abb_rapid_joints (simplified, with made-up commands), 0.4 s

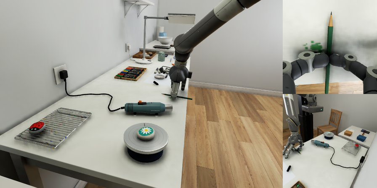R joints 78 71 36 79 139 -50 -96, 433 -543 4, 5 -7 -100, -7 -100 7, 0, tips 0 -14 158, 30 108 169, 0 8 160, -30 110 168. Torso joints 799. Camera 395 320 388, 23 -88 -41, -96 -27 3
MoveAbsJ [78.3,70.9,36.2,78.8,139.1,-49.6,-96.1], v10, fine, tool0;
g_MoveTo 0.0;
Set_thumb [0.0,-13.9,157.6];
Set_index [30.3,108.3,169.0];
Set_middle [0.0,8.4,159.9];
Set_ring [-30.3,110.1,168.2];
Set_torso [798.8];

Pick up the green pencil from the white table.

MoveAbsJ [79.1,68.3,37.4,80.4,140.5,-51.5,-95.9], v80, fine, tool0;
Set_thumb [0.0,-6.9,153.6];
Set_index [30.3,98.6,174.9];
Set_middle [0.0,-4.3,152.9];
Set_ring [-30.3,100.7,173.9];
